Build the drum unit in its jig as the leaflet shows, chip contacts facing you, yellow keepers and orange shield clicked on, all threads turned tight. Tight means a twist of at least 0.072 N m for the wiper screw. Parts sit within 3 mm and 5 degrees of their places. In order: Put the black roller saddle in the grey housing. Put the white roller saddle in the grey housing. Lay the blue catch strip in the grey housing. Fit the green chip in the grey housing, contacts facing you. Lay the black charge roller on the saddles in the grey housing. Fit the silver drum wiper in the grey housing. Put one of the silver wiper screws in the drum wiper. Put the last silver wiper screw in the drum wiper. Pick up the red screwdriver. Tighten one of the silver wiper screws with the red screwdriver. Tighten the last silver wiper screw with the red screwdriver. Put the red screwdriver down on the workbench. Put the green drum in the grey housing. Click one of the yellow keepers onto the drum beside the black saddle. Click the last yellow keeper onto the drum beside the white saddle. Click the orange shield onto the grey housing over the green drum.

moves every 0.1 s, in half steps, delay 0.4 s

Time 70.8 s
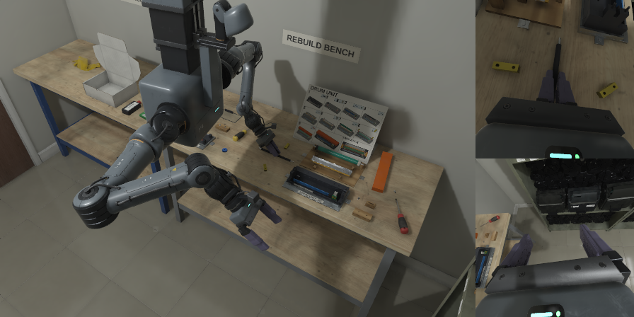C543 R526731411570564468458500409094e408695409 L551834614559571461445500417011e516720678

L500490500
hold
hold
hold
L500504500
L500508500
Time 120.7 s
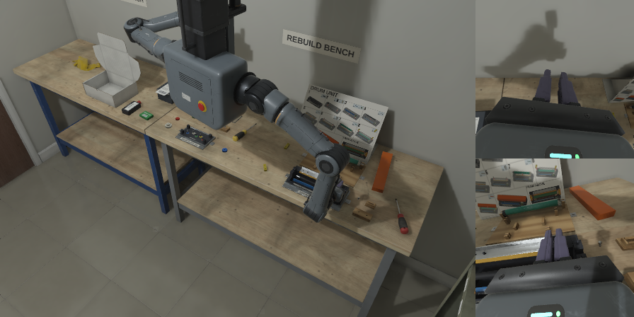C543 R618822551553528580583500445008e584730490 L487732730552564556573500431019e377695688

hold
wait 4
R500486500
R502452501497500501500
R511440497491502508500
R528468492475504523500
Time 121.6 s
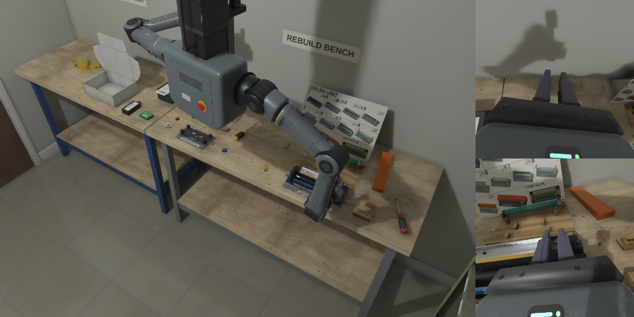C543 R618822551553528580583500445017e584730490 L487732730552564556573500431019e377695688

R537500491460506537500
R540514488455506540500
R539522485455506540500
R535524484455508540500
R535522482455508540500
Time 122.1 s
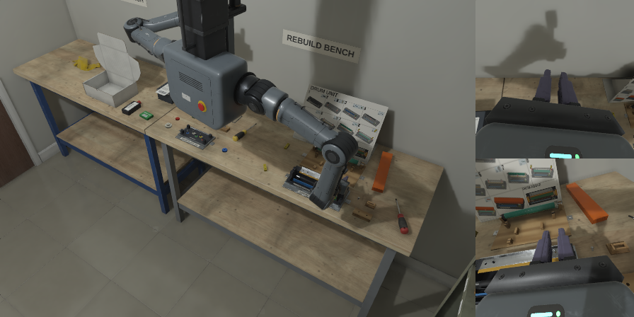C543 R623814550549549572581503442017e586707484 L487732730552564556573500431019e377695688

R536522480453510539500
R536520480449510538500
R534518480450510536500
R532520481455512534500
R524528485461510527500
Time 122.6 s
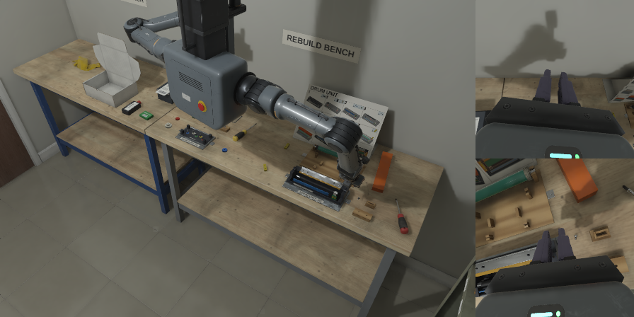C543 R634819546527588539574507433017e586698483 L487732730552564556573500431019e377695688

R516534491470506522500
R506536496
R501530498494500504500
R497518497
hold
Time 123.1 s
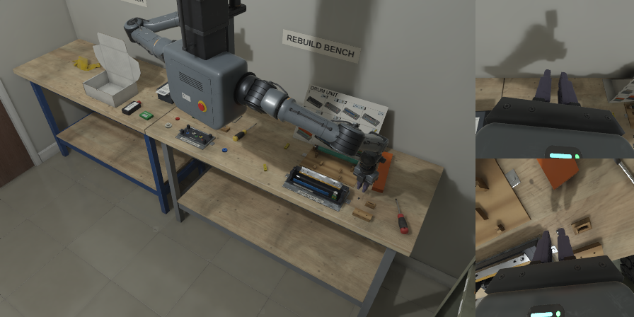C543 R642825541502600502566500425017e595714498 L487732730552564556573501431019e377695688

hold
hold
hold
hold
hold
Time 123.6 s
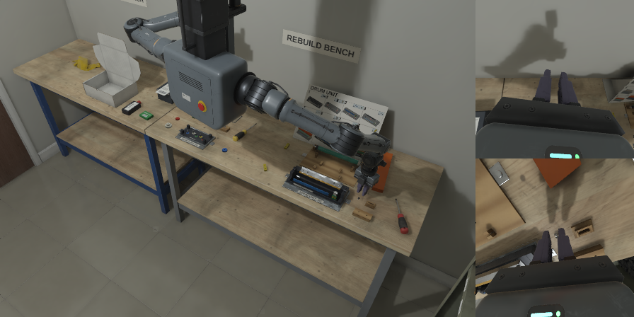C543 R642829541500600500566500425017e596717501 L487732730552564556573500431019e377695688

hold
hold
R500500500500500500506
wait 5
R501504498
R501520498500502500500
R499534497500504500500
R498536499
R498528499
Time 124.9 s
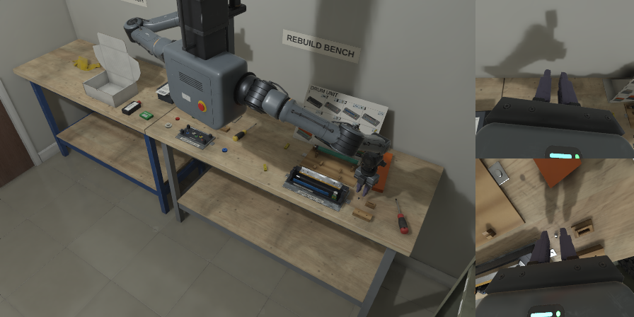C543 R642829541500600500566500425023e596717501 L487732730552564556573500431019e377695688

R500514500
hold
hold
R500502500500500500495
hold
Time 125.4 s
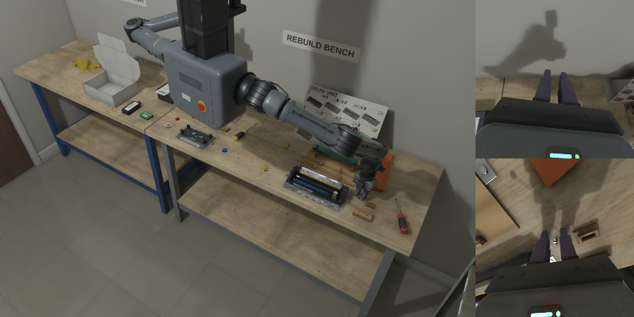C543 R641837541500600500565500424023e596721504 L487732730552564556573500431019e377695688

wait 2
R502502501500500500495
hold
R500502500500500500496
hold
R499502502500500500497
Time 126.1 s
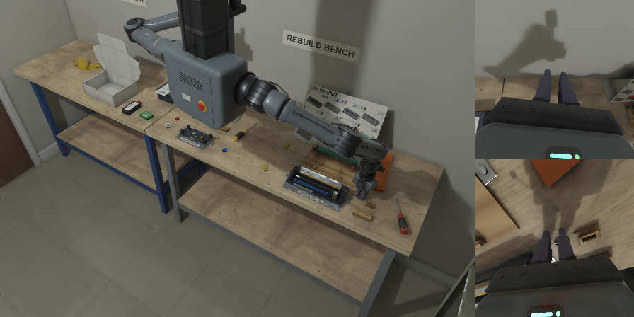C543 R642837541500600500565500424013e596721504 L487732730552564556573500431019e377695688

hold
R499496502
R497468501
R496436501503500499500
R484418509508496494500
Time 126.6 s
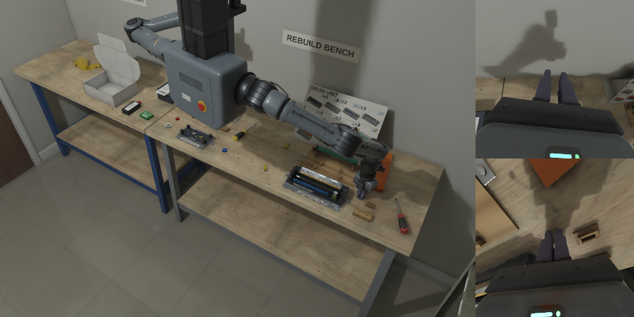C543 R642837541500600500565500424008e596721504 L487732730552564556573500431019e377695688

R463420521518492489500
R435452537534486482500
R414482549546482477500
R401494556551480475500
R402494560551480473500
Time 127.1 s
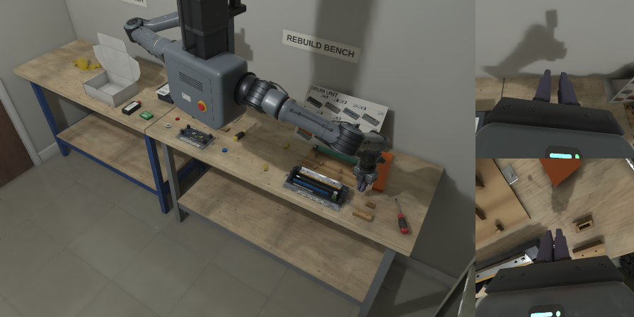C543 R637820543505600507567502426008e593709493 L487731730552564556573500431019e377695688

R403492558552482471500
R404492554551484468500
R405492551547486465500
R408490547546490465500
R409490546546490465500e500612525
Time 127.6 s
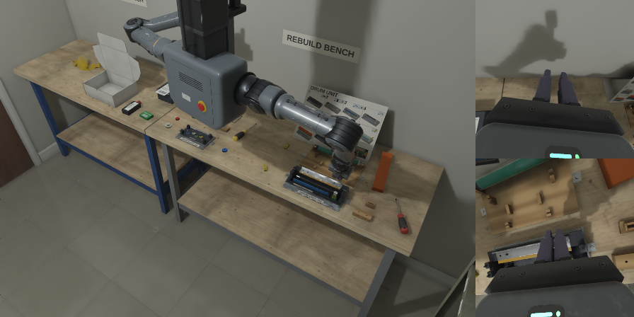C543 R612817559523583551581512443008e586696482 L487732730552564556573500431019e377695688

R411494544544490464500e491628533
R424504538536492468500e482624536
R439516526527494477500
R465524516517496487500
R490526505
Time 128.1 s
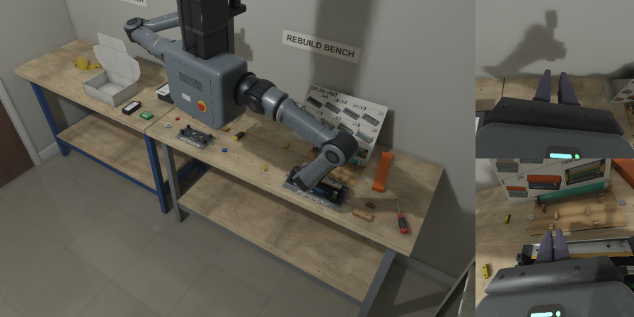C543 R587814573537543582590505457008e586720487 L487732730552564556573500431019e377695688

R500516500
hold
hold
hold
hold
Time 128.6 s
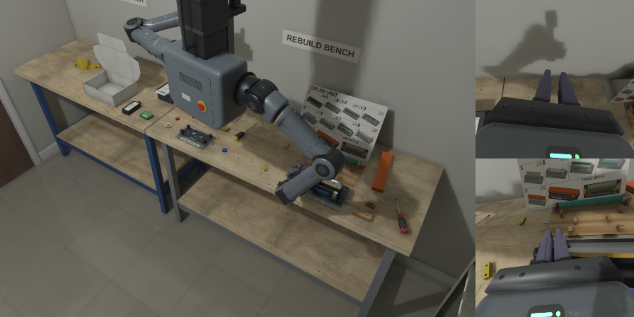C543 R579819577539528588592500460008e581736492 L487732730552564556573500431019e377695688

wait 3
R500502500
R501504503
R501508503
R501510503
R500510500
R501508498
R500508500
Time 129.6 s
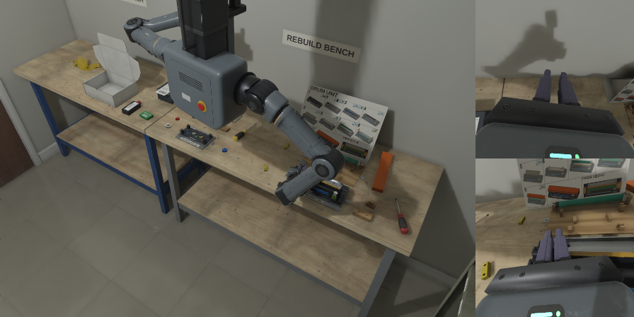C543 R579820577539528588591500460008e581737493 L487732730552564556573500431019e377695688

R500508500
R500508500
R500504500
R500500500
hold
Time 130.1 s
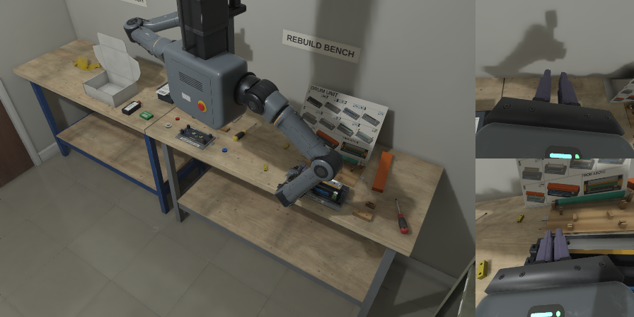C543 R579822577539528588591500460008e580739493 L487732730552564556573500431019e377695688

hold
hold
hold
hold
hold
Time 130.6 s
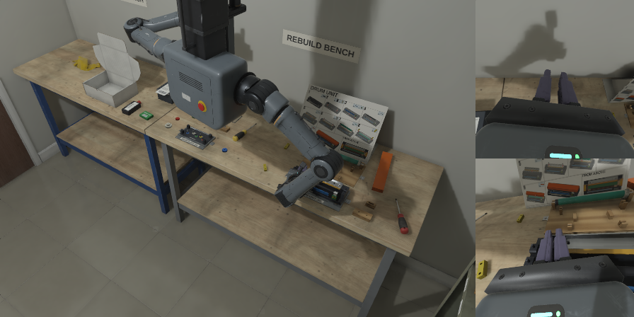C543 R579822577539528588592500460008e580739493 L487732730552564556573500431019e377695688

hold
hold
hold
hold
hold
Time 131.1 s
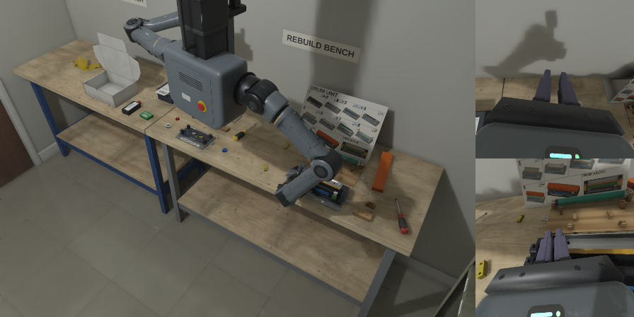C543 R579822577539528588592500460008e580739493 L487732730552564556573500431019e377695688

hold
hold
R500500500500500500513
hold
hold
hold
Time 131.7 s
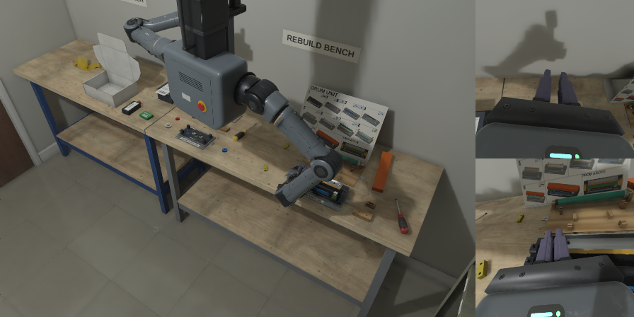C543 R579822577539528588591500460008e580739493 L487732730552564556573500431019e377695688

hold
hold
R500490500
R505458497
R520434485496498501500
R548440463491496501500
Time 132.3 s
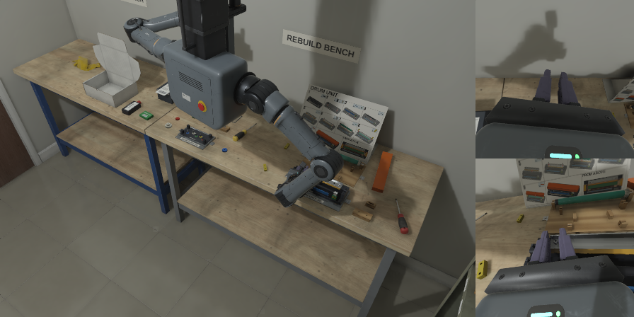C543 R579822577539528588591500460021e580739493 L487732730552564556573500431019e377695688

R571458446486494504500
R577468439484492505500
R580470438484494503500
R580472438484494503500
R577470439484492505500
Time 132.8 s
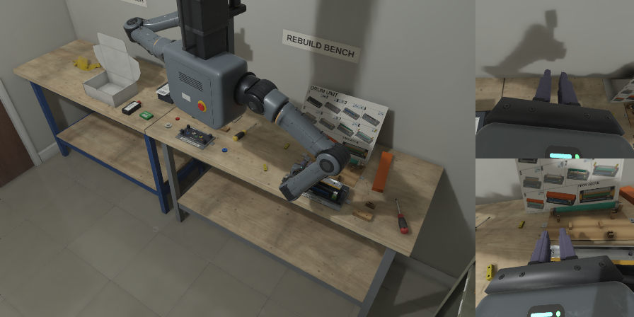C543 R586810571537533587592499461021e585719486 L487732730552564556573500431019e377695688

R579466440484494505500
R577464439484494503500
R575462439484494503500
R577458441484494505500e477442488
R577458441484494505500e480454491
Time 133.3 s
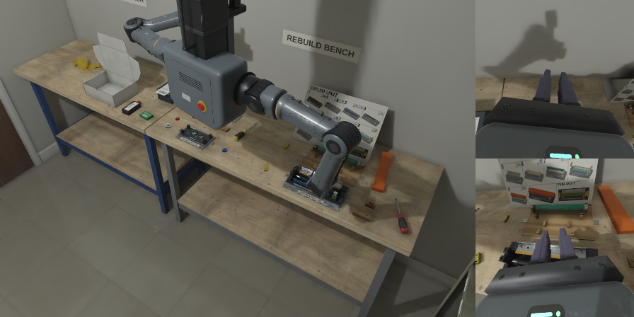C543 R608801554529548583595498468021e583693480 L487732730552564556573500431019e377695688

R575458441484494503500
R575458441484494503500
R577458441484494503500
R575458441484494503500
R575458441484494503500
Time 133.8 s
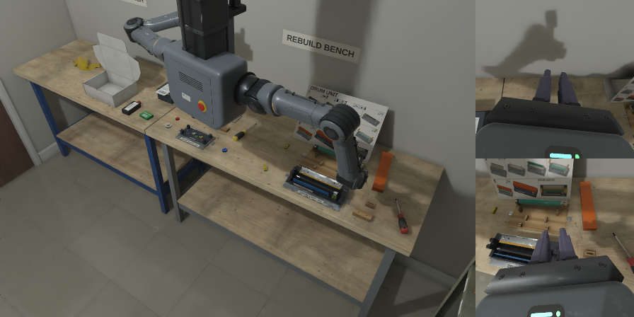C543 R627791538523560577596497473021e579680478 L487732730552564556573500431019e377695688

R575458441484494505500
R575460441484494505500
R577458441484494503500
R575458441484494503500
R570460443484494503500
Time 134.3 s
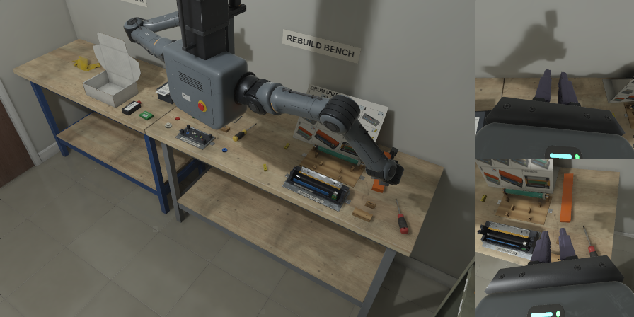C543 R650778519516573567598498480021e579673480 L487732730552564556573500431019e377695688

R563466449487494502500
R554472459489496503500
R537480470491498501500
R518490485
hold
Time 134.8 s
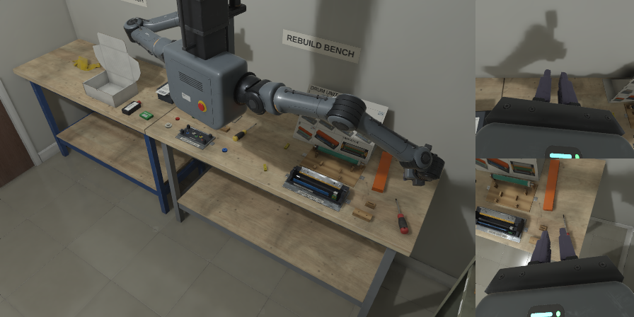C543 R668767504509581557599499486021e586677486 L487732730552564556573500431019e377695688

hold
hold
R502502501
R502508501e502510501 L500506500e500506500
R500516500e502518501 L500516500e500516500
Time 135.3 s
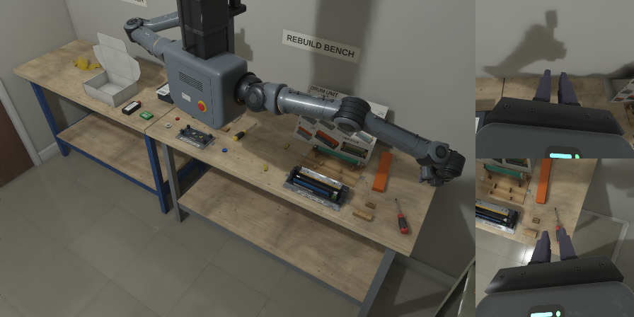C543 R676763497507585553599500488021e592683491 L487732730552564556573500431019e377695688

R498526499e500526500 L500526500e500528500
R500534500e500534500 L500534500e500536500
R500542500e500542500 L500542500e499534497
R500550500e502546501 L500550500e495528496
R500546500e502542501 L500546500e497530497
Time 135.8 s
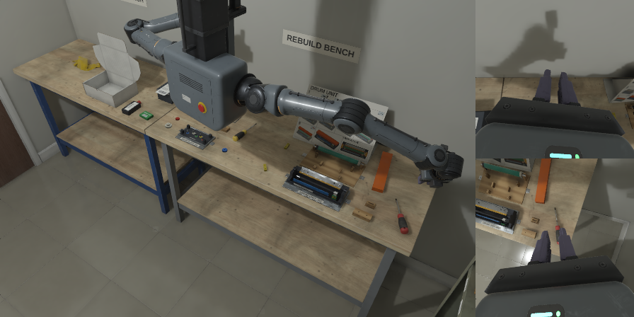C543 R676767497507585552599500488021e592686492 L487735730552564556573500431019e377698688

R500536500e500536500 L500536500e498536499
R501534498e500536500 L500534500e500538500
R500538500e500538500 L500538500e500536500
R500538500e500536500 L500538500e500534500
R500532500e500532500 L500532500e500536500
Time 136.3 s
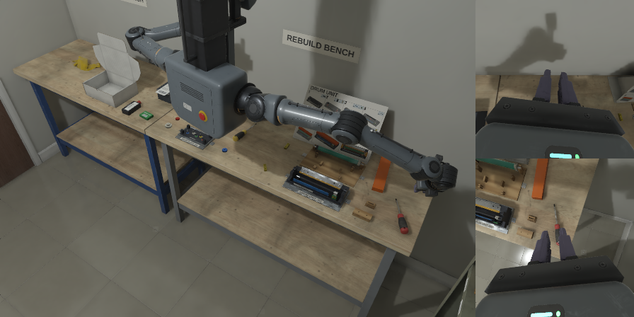C543 R676779497507585552599499488021e592698492 L487747730552564556573500431019e377708687

R500532500e500532500 L500532500e500536500
R500534500e500534500 L500534500e500536500
R500536500e500536500 L500536500e500536500
R500536500e500536500 L500536500e500536500
R500536500e500536500 L501536498e500536500
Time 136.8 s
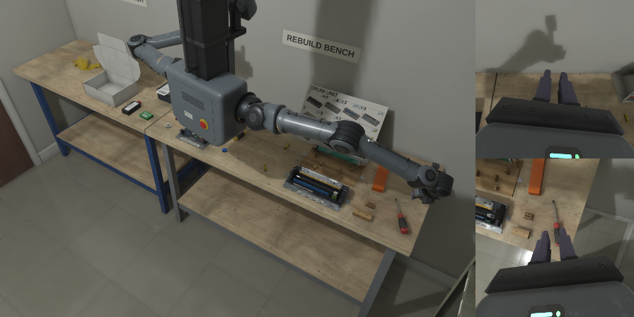C543 R676789497507585552599499488021e592708492 L487757730552564556573500431019e377718687

R500536500e500536500 L500536500e500534500
R500534500e500536500 L500534500e500534500
R500534500e500534500 L500532500e500534500
R500532500e500532500 L500534500e500534500
R502532501e500532500 L500532500e500534500
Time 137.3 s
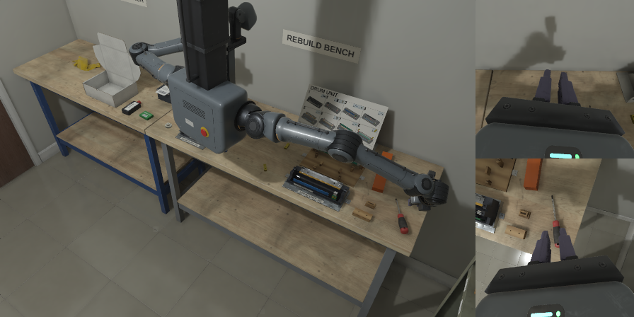C543 R676798497507585552599499488021e592716492 L487766730552564556573500431019e377726687

R500534500e500534500 L500534500e500534500
R500534500e500534500 L500534500e500534500
R500534500e500534500 L498534499e500536500
R500536500e500538500 L500536500e500536500
R500536500e500536500 L500536500e500536500
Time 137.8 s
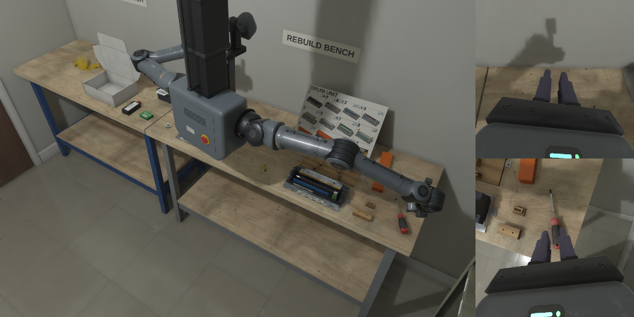C543 R677808497507585553599499488021e592727492 L487777730552564556573500431019e377737687

R500534500e500534500 L500534500e500538500
R500528500e498530499 L500528500e501542503
R500520500e498524499 L500518500e503540503
R500508500 L500508500
hold
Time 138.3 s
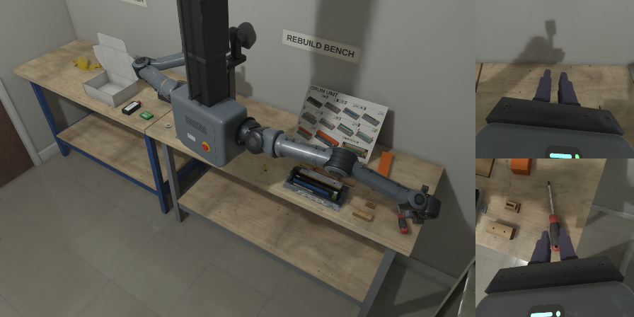C543 R676818497507585553599499488021e592737492 L487787730552564556573500431019e377748687

hold
hold
hold
R500500500500500500534
hold
